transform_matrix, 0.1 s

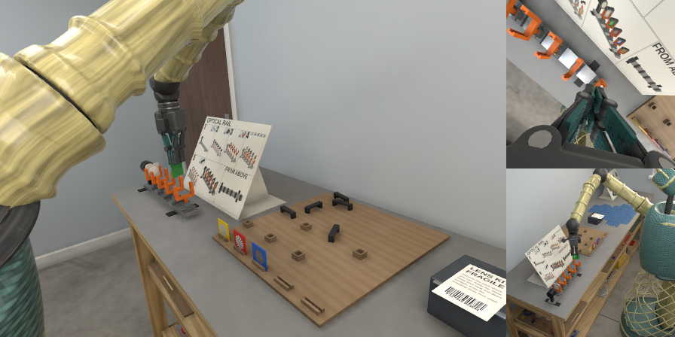R 678 81 1046, -1 0 -100, 5 -100 0, 2. Base. Camera -7 -617 1284, 81 50 -30, 50 -86 -8
matrix: 0.999 0.051 -0.010 0.678 0.051 -0.999 0.000 0.081 -0.010 -0.001 -1.000 1.046; gripper: 0.002
base: 0.000 0.000 0.000

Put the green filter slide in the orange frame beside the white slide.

matrix: 0.999 -0.045 -0.010 0.701 -0.045 -0.999 0.002 0.130 -0.010 -0.001 -1.000 1.051; gripper: 0.000
